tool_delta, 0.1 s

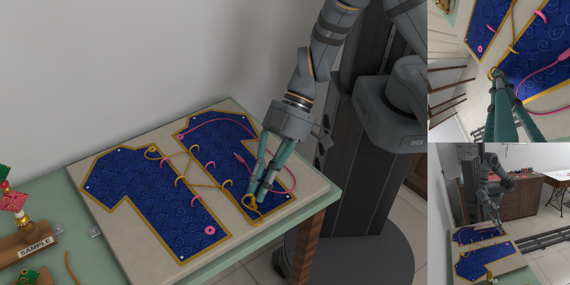R 81 689 589, -40 74 -54, -48 33 81, 11. Base. Camera 715, -1 67 74, 100 2 0

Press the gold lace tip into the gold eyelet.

R500500500500500500510 B500500500
